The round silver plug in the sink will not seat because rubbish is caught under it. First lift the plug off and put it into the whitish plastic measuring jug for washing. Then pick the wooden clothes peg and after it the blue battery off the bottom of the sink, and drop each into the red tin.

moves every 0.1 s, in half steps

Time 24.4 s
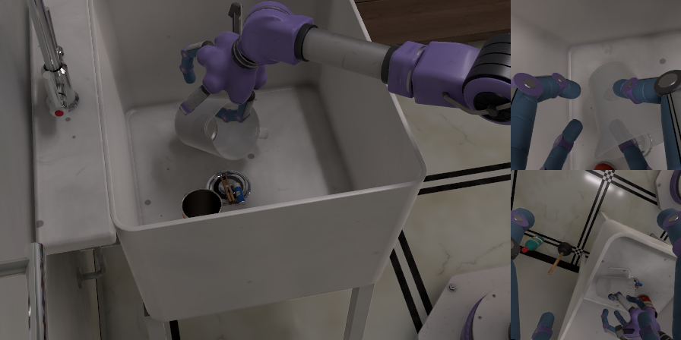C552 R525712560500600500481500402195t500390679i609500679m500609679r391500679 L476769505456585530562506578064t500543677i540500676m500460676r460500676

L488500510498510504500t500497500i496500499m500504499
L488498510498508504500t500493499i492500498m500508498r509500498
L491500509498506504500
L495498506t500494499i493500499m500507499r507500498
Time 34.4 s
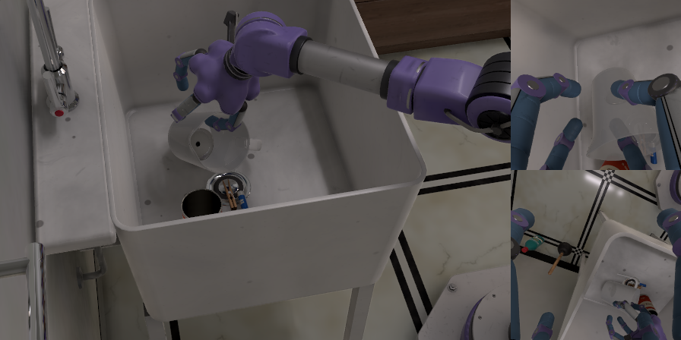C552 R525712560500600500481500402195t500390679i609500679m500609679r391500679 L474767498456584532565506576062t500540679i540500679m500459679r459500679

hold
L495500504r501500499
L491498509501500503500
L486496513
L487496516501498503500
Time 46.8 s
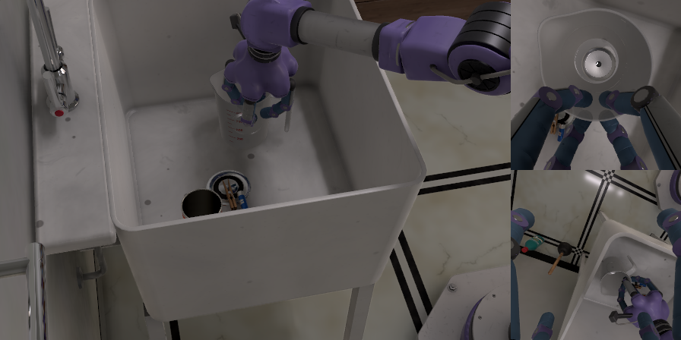C552 R525712560500600500481500402195t500390679i609500679m500609679r391500679 L502778505492599515532488594023t500521679i521500679m500479679r479500679

Lr494500500
Li503500500
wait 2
Lt500504500i505500500m500495500r496500500
hold
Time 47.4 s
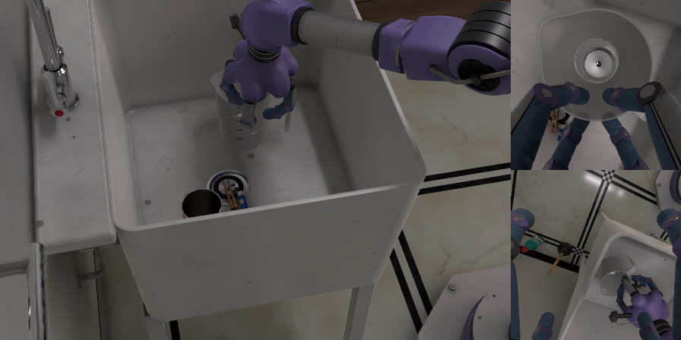C552 R525712560500600500481500402195t500390679i609500679m500609679r391500679 L502778505492599515532488594033t500527679i526500679m500474679r474500679

Li504500500m500496500
hold
hold
L500494500498500499500
L499488502496500498500
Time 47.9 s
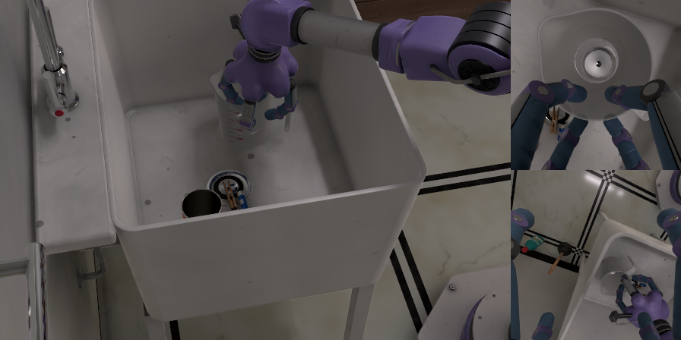C552 R525712560500600500481500402195t500390679i609500679m500609679r391500679 L502778505493599514532489594040t500530679i530500679m500470679r471500679

L498478504495500497500
L499470502493500496500
L499462502491500495500
L498458504491500495500
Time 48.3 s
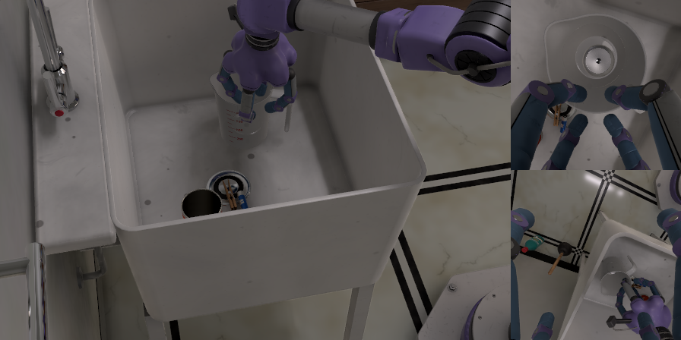C552 R525712560500600500481500402195t500390679i609500679m500609679r391500679 L501772505495599510532492595040t500530679i530500679m500470679r471500679

L498460504491500495500
L502466501491500495500
L499474502493500496500
L500484500495500497500
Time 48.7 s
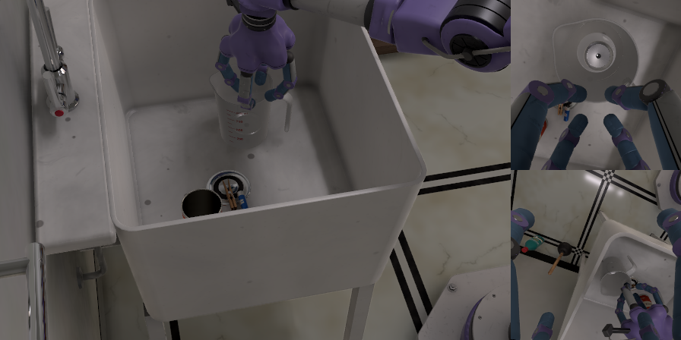C552 R525712560500600500481500402195t500390679i609500679m500609679r391500679 L501765505498600504532497595040t500530679i530500679m500470679r471500679

hold
L503498499
hold
L500500500
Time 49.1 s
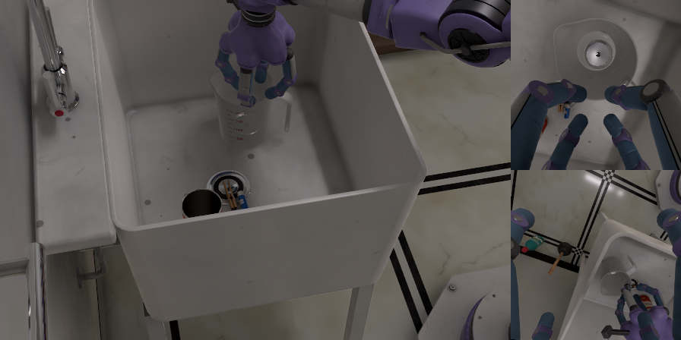C552 R525712560500600500481500402195t500390679i609500679m500609679r391500679 L501764505498600503532497595040t500530679i530500679m500470679r471500679

hold
hold
L494498490500496500500t500507500i507500500m500493500r493500500
L488496480501492503500t500506500i506500500m500494500r494500500
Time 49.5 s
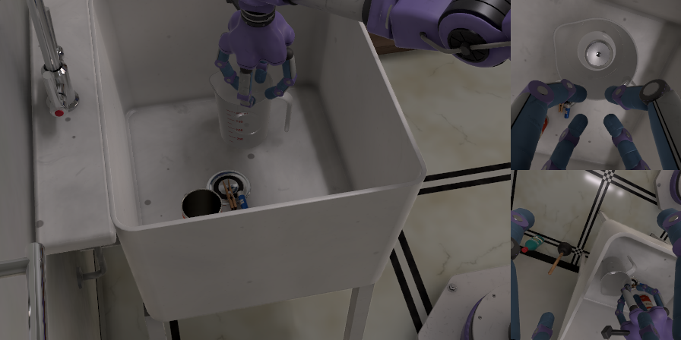C552 R525712560500600500481500402195t500390679i609500679m500609679r391500679 L501764505498600503531498595042t500531679i531500679m500469679r470500679

L479492462502486505500t500514500i514500500m500486500r486500500
L473492451503480508500
L465494444504474511500r491500500
L464502443503470513500
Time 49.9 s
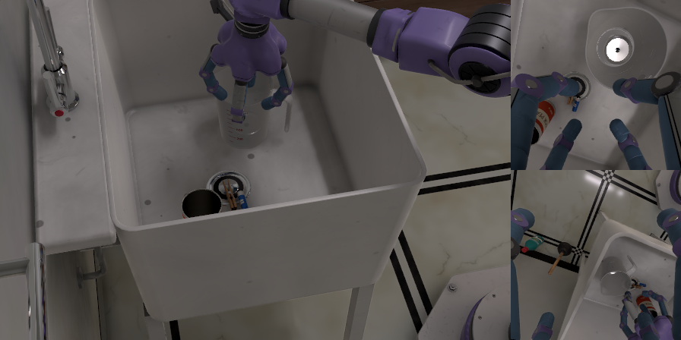C552 R525712560500600500481500402195t500390679i609500679m500609679r391500679 L495762495492600505518497598068t500544679i544500679m500456679r457500679

L467510450507468513500
L470516458509468513500
L474522467511468514500
L476526477512468513500
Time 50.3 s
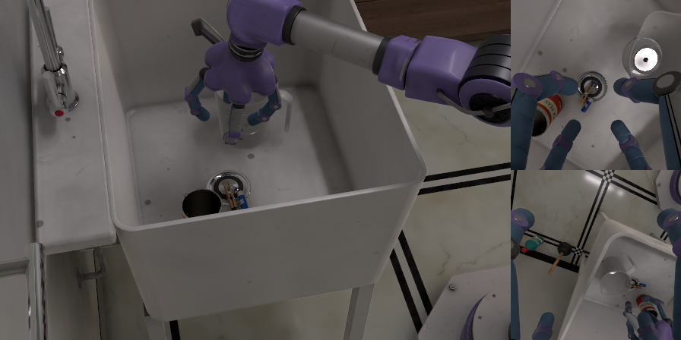C552 R525712560500600500481500402195t500390679i609500679m500609679r391500679 L488765486482598507495492600070t500545679i545500679m500455679r455500679

L480534481514468512500
L482536486514468512500
L488540492516470513500
L488540496518470514500
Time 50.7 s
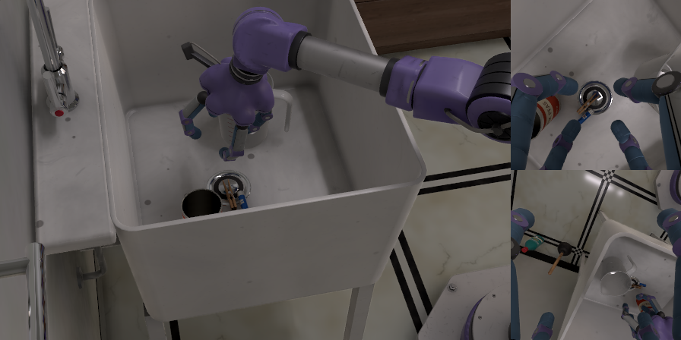C552 R525712560500600500481500402195t500390679i609500679m500609679r391500679 L484772484472595512474481594070t500545679i545500679m500455679r455500679

L489542495519472512500
L490542497520472510500
L490542497520472510500
L492544498520474510500
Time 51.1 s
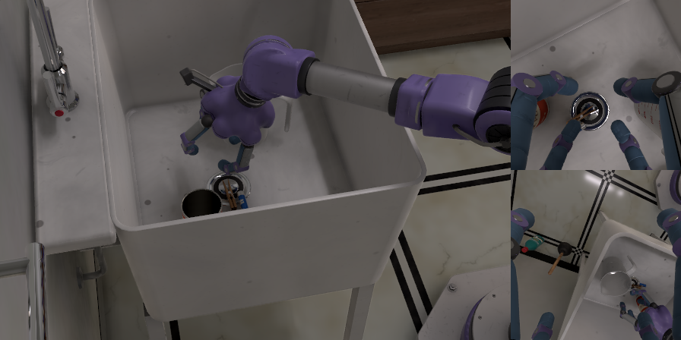C552 R525712560500600500481500402195t500390679i609500679m500609679r391500679 L482781483462591517457466583070t500545679i545500679m500455679r455500679

L495550497516478508500
L496554498513482505500
L496546498509490505500
L498534499
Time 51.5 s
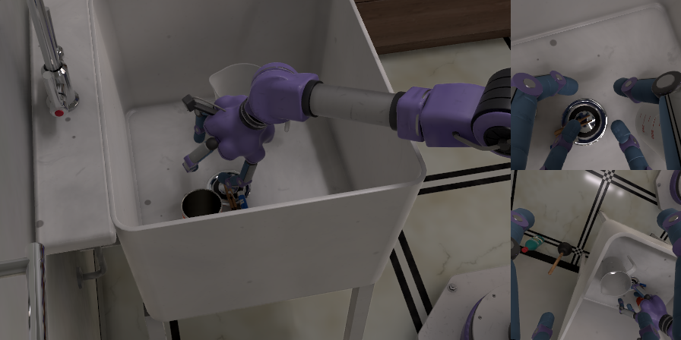C552 R525712560500600500481500402195t500390679i609500679m500609679r391500679 L481791483456587520448457574070t500545679i545500679m500455679r455500679

L500516500
hold
hold
hold
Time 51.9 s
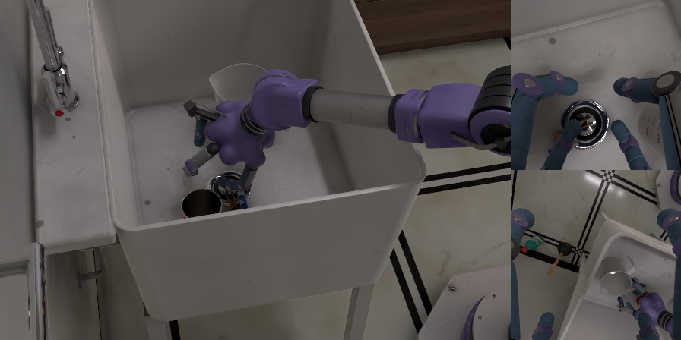C552 R525712560500600500481500402195t500390679i609500679m500609679r391500679 L480793483455587521448456573070t500545679i545500679m500455679r455500679

L500506500
L500512500
L499518497
L499520497
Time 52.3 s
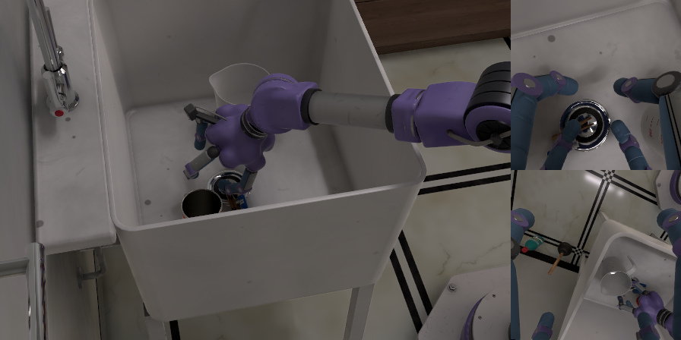C552 R525712560500600500481500402195t500390679i609500679m500609679r391500679 L480796483455587521448456573070t500545679i545500679m500455679r455500679

L498522499
L500524500
L500520500
L503514499
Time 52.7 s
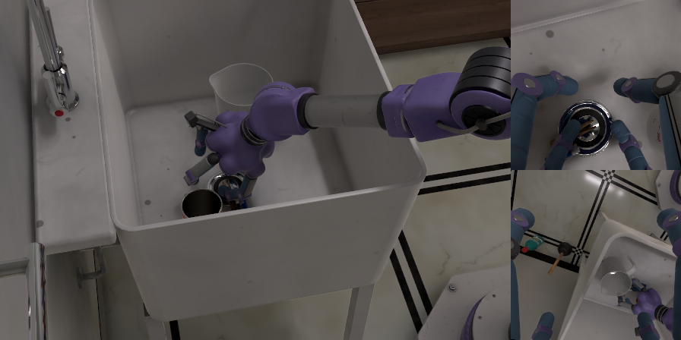C552 R525712560500600500481500402195t500390679i609500679m500609679r391500679 L480800483455587521449456574070t500545679i545500679m500455679r455500679

L502506501501500498500
L504502502
L505500503500498496500
L510502503500498496500
